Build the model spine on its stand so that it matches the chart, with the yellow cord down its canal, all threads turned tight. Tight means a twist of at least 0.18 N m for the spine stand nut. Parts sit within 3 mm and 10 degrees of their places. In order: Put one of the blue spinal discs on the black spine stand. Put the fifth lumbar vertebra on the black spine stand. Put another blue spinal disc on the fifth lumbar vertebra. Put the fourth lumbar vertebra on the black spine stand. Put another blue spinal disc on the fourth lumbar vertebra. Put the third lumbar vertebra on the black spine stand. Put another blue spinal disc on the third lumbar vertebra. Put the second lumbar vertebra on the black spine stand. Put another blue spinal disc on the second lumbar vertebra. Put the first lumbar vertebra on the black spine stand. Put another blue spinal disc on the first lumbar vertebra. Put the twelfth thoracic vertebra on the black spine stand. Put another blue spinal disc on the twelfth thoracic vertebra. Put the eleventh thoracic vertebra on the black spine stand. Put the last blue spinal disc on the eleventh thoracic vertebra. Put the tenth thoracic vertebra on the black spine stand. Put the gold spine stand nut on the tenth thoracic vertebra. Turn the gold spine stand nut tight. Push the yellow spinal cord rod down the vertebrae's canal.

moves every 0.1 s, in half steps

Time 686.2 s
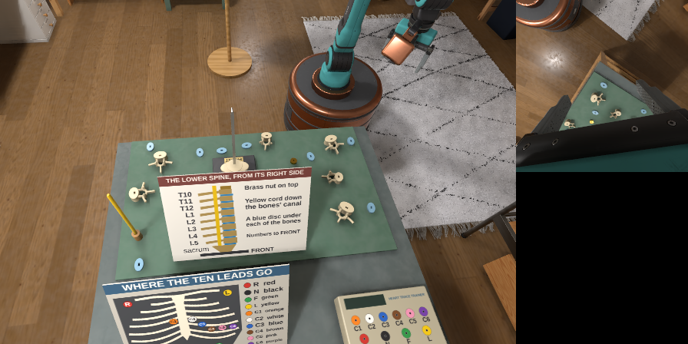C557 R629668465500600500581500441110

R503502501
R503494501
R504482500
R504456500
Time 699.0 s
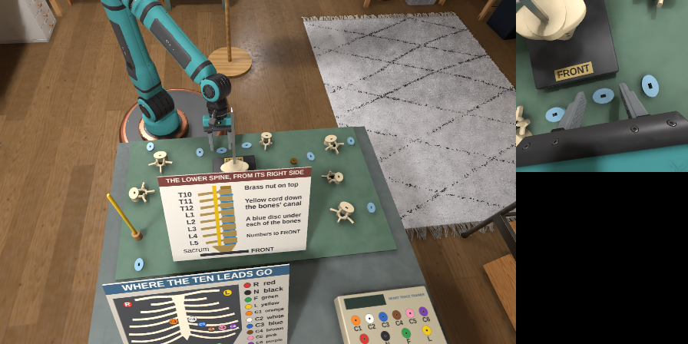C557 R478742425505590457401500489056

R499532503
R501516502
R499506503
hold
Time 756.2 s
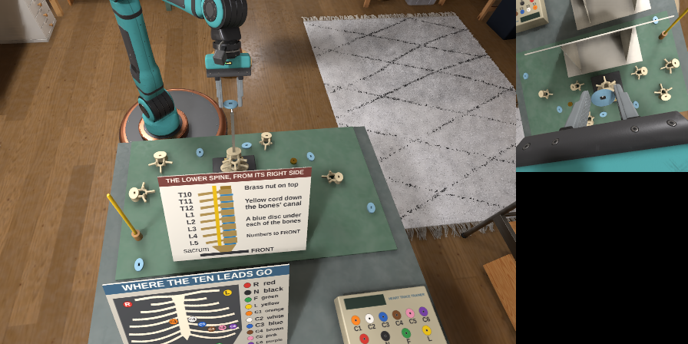C557 R492656400505590456401500489040

R501498502
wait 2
R503500501503500501500
R504502500507498501500
R504506500509498500500
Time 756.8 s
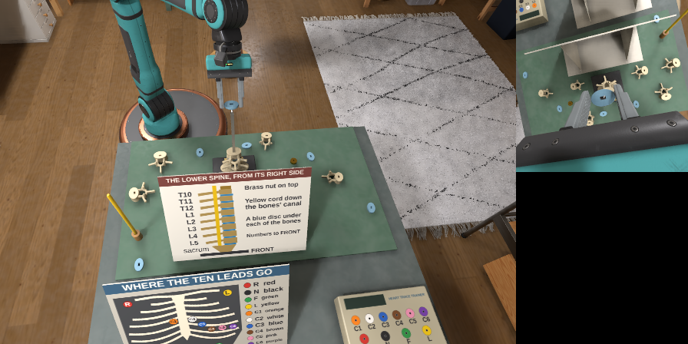C557 R492656399505590458401500489040

R503510501
R501512502
R501514502
R501516502
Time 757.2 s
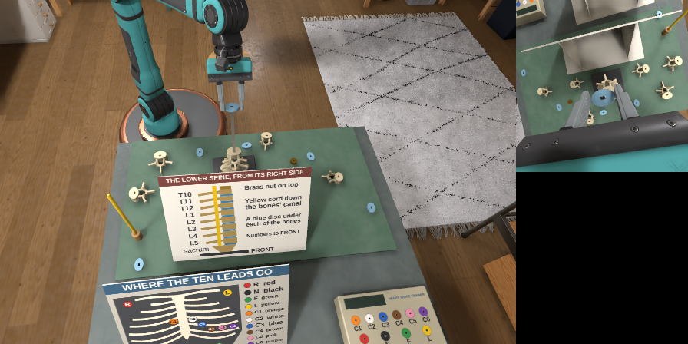C557 R492659399505592460401500488040

R501520502
R501528502
R501534502497500499500
R499540503493500499500
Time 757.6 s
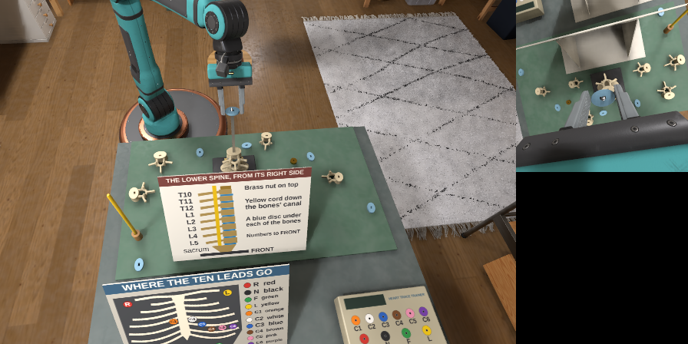C557 R493663399505592460401501488040

R499548503491500500500
R500564504493500499500
R500576504
R500588504
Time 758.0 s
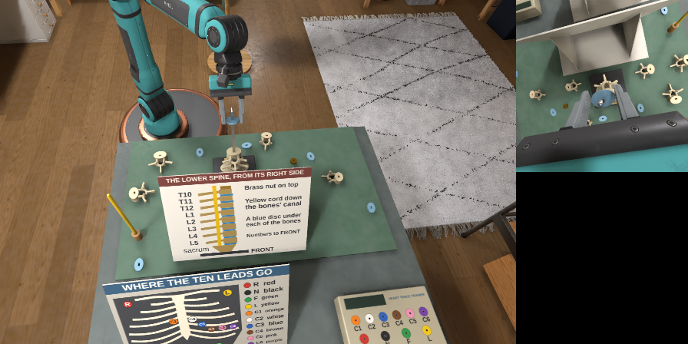C557 R492674399505590457401500489040

R500592504499500498500
R500596504
R500596504
R499596503
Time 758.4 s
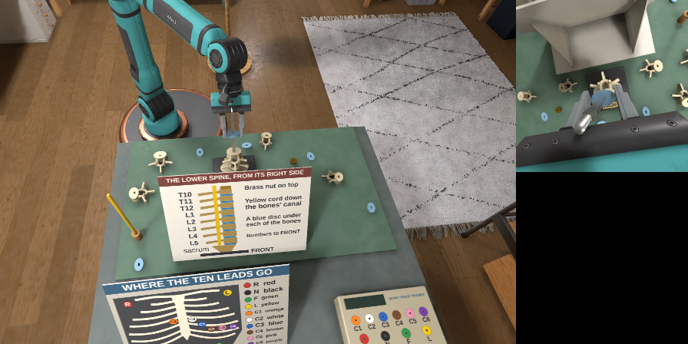C557 R492690399506590456401501489040

R499594503
R499588503
R500578504
R502560504
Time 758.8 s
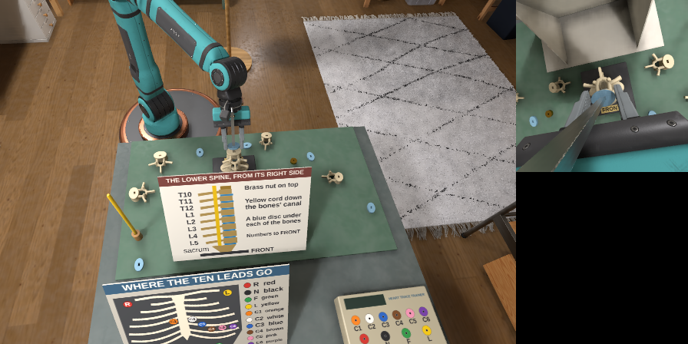C557 R492704399506590456401501489040

R500544504
R500528504
R499516503
hold
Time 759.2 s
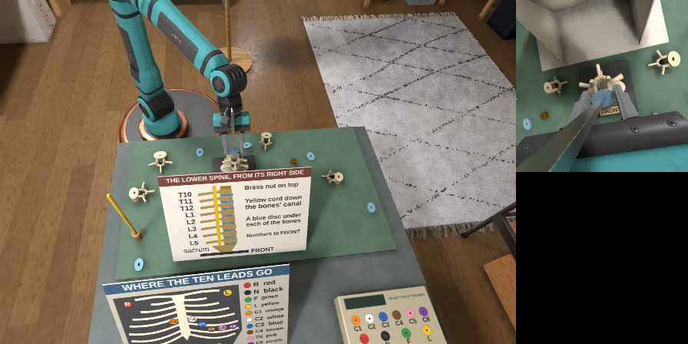C557 R492709399506590456401501488040

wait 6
R500496504
hold
hold
R500496504500500500523
hold
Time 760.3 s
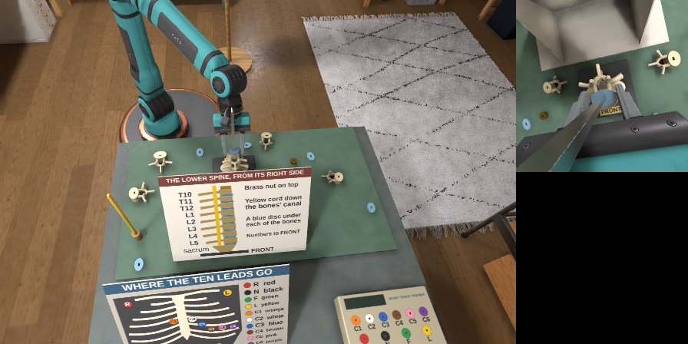C557 R492710399506590456401501489056

hold
hold
R498496505
R497492512
R494484527
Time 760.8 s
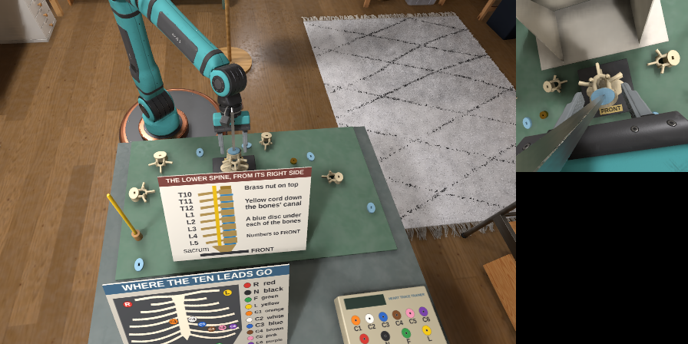C557 R492709400506590457401501489063

R494474545
R491466559
R489456573
R488456571
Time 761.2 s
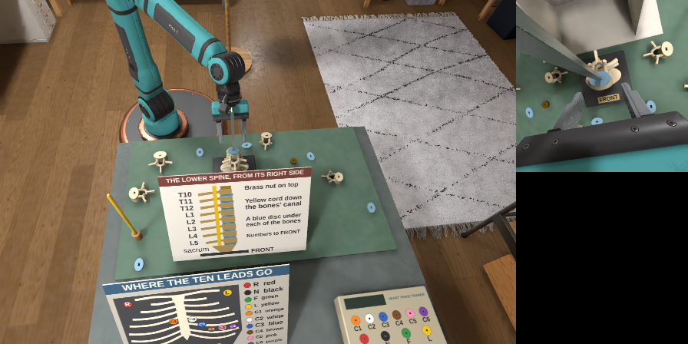C557 R491704409506590457401501489063

R488468556
R478484539
R460502527
R429522517500502500500
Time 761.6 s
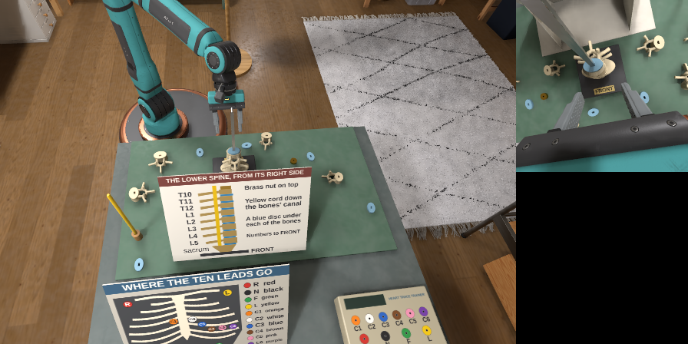C557 R486702416506590456401501488063

R399542509503502501500
R377556505503504501500
R361566503503504501500
R356570506503504501500
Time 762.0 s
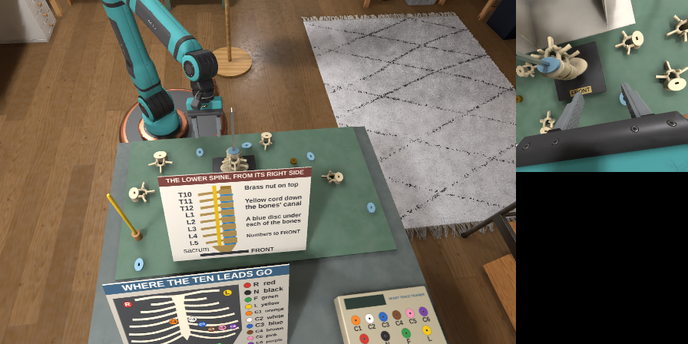C557 R467711416505590458400501490063

R351572506503504501500
R350570508501504502500
R352568508501506502500
R359562509501506502500
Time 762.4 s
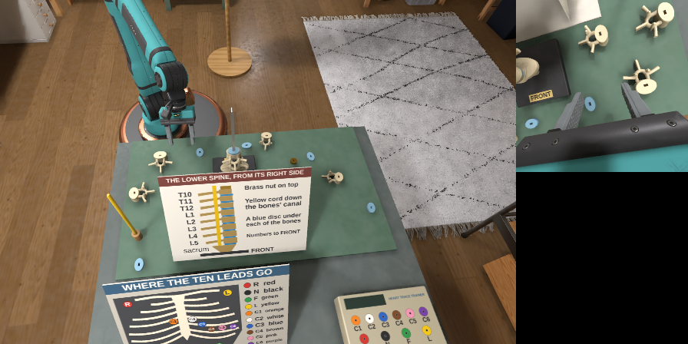C557 R443723416504591458400501492063

R371556506
R388548505502504504500
R409542502502504504500
R435534501
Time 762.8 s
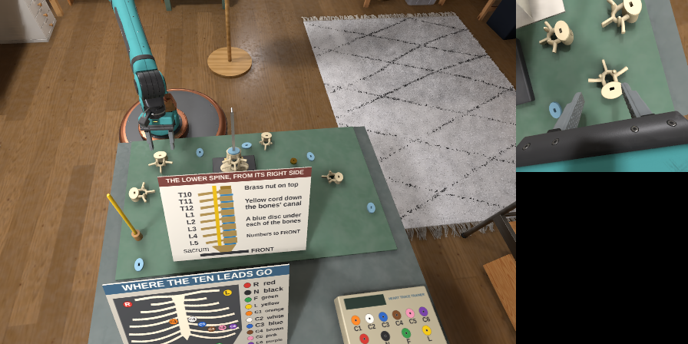C557 R426730417503591459400501494063

R459528501
R478518501
hold
hold
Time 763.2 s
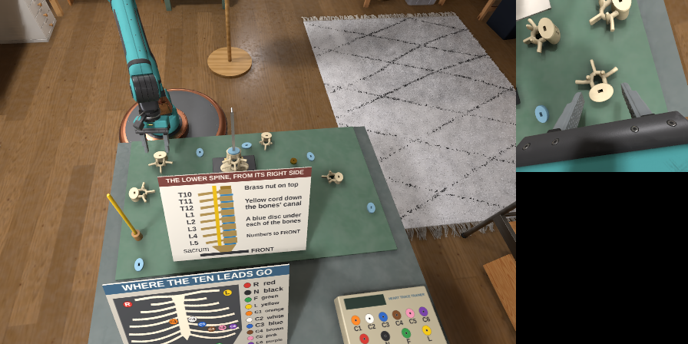C557 R421735417502591459400500495063

hold
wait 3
R502500499
hold
hold
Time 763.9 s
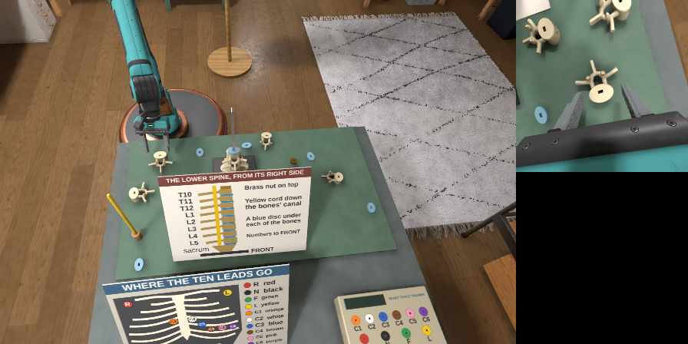C557 R421735416502591459400500495063

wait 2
R503510501500506500500
R506524499500510500500
R506540499500510500500
R504548500
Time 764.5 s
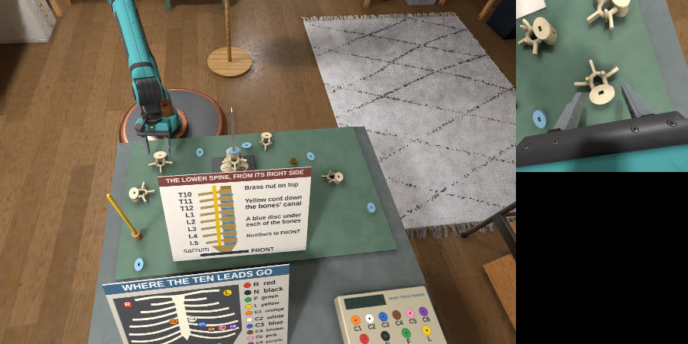C557 R422738416500591459400500499063

R502544504
R502532504
hold
R501506502
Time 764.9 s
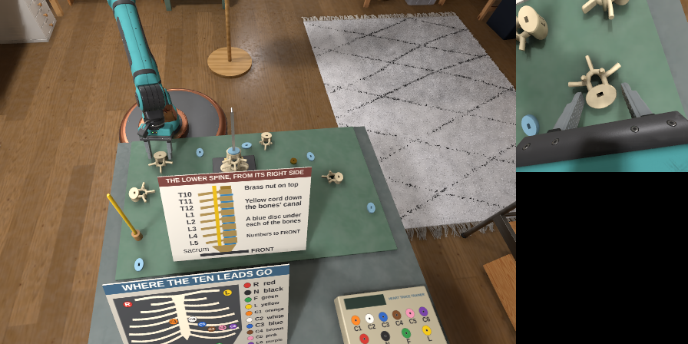C557 R422744416500591459400500500063

hold
hold
hold
R501498502500502500480
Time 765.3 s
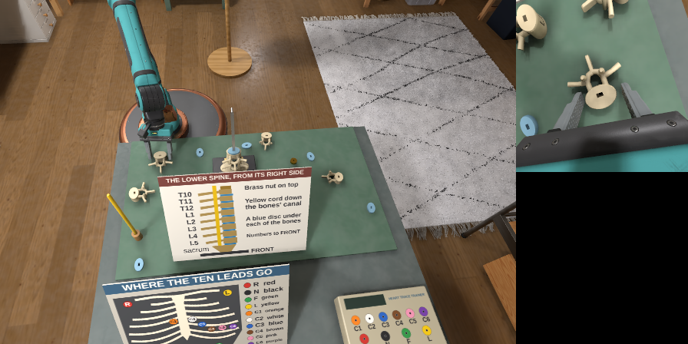C557 R422745416500591459400500500063

hold
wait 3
R501498502500500500496
R501496502
R501488502
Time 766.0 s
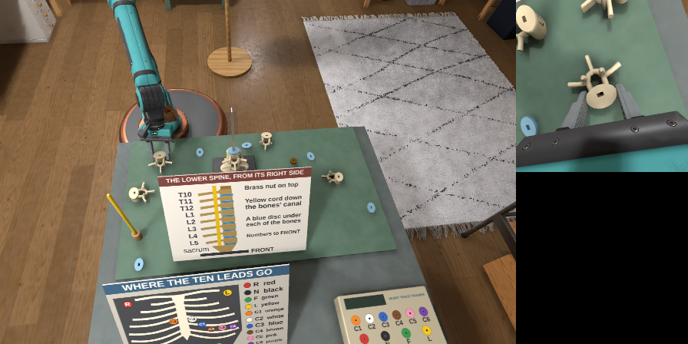C557 R422744416500591460400500500047

R503474501
R509448500
R519422498
R538392492
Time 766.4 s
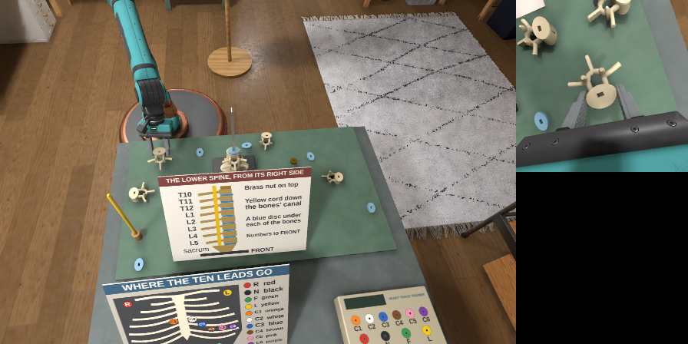C557 R423736416500592460400500500047

R555372486
R571362481
R580360479500502500500
R586360477500504500500
